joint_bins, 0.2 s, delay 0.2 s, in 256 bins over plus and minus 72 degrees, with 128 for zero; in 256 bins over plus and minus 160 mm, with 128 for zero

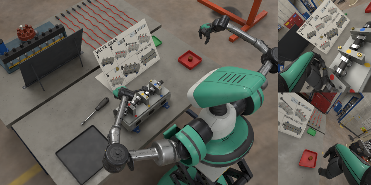R joints 115 87 -81 114 -103 86 -140, 472 -399 251, 0 0 -100, 97 -25 0, 23, tips 15 21 125, 15 73 125, 6 44 74, -10 40 66, -21 39 59. L joints 138 68 -123 123 83 -56 38, 485 197 156, -1 1 -100, -94 35 1, 0, tips 18 -35 106, 20 -56 107, 7 -45 63, -10 -43 56, -22 -41 51. Torso joints 226. Base. Camera -263 698 1404, 47 -38 -80, -65 -76 -2

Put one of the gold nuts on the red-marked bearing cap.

128 128 128 128 128 128 128 60 128 128 128 128 128 128 128 128 128 128 128 128 128 128 128 111 124 145 113 155 117 75 0 128 128 128 128 128 128 128 128 128 128 128 128 128 128 128 127 128 128 128
